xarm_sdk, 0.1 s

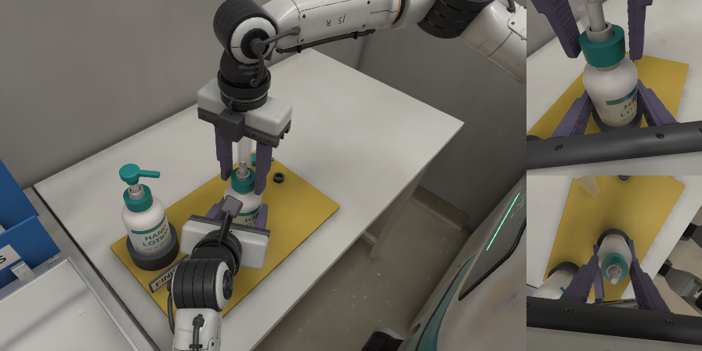R 481 45 180, 0 0 -100, -96 -27 0, 55. L 485 38 87, 45 -74 -50, -85 -52 0, 67. Base. Camera 196 332 627, 44 -52 -73, -73 -68 5
right.set_servo_cartesian([480.8, 45.2, 180.3, 179.8, -0.1, -74.3])
right.set_gripper_position(362)
left.set_servo_cartesian([485.0, 37.9, 87.1, -179.9, -60.1, -58.4])
left.set_gripper_position(445)
base.move(0.0, 0.0, 0.0)

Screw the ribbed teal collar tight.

right.set_servo_cartesian([480.9, 45.0, 180.5, 179.9, -0.2, -46.8])
right.set_gripper_position(365)
left.set_servo_cartesian([485.1, 38.1, 86.9, -179.9, -60.1, -58.4])
left.set_gripper_position(379)
base.move(-0.1, 0.0, 0.0)
